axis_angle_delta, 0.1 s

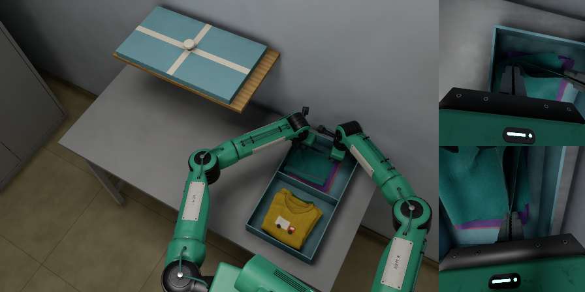R 762 -55 52, 1 11 -99, 100 -3 1, 2. L 777 71 60, 21 -14 -97, -19 -98 10, 2. Base. Camera -51 -1 1452, 44 24 -86, 36 -93 -8

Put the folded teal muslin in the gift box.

right position: 0.1 -0.1 0.0; rotation: -0.89 -0.44 -0.08 0.5; gripper: 0.0
left position: 0.0 0.0 0.0; rotation: 0.73 -0.37 0.58 0.2; gripper: 0.0
base: 0.0 0.0 0.0
